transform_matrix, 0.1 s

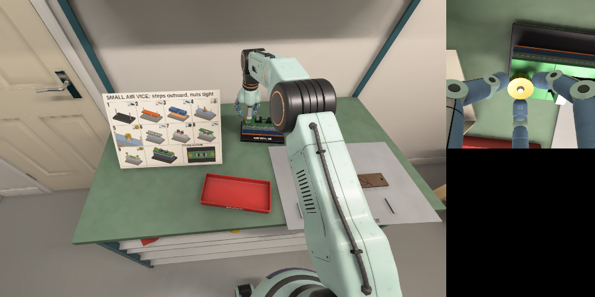R 675 44 105, -1 0 -100, -53 -84 1, 31, tips 0 -23 146, 20 12 146, -21 12 146. Base. Head -5 52. Camera 44 203 700, 61 -5 -79, -9 -100 0
matrix: 0.845 -0.535 -0.010 0.675 -0.535 -0.845 -0.003 0.044 -0.007 0.008 -1.000 0.105; gripper: 0.031; thumb: 0.000 -0.023 0.146; index: 0.020 0.012 0.146; middle: -0.021 0.012 0.146
base: 0.000 0.000 0.000
head: -0.089 0.908

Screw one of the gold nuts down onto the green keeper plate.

matrix: 0.998 -0.055 -0.010 0.675 -0.055 -0.998 0.002 0.044 -0.010 -0.001 -1.000 0.107; gripper: 0.033; index: 0.021 0.012 0.146
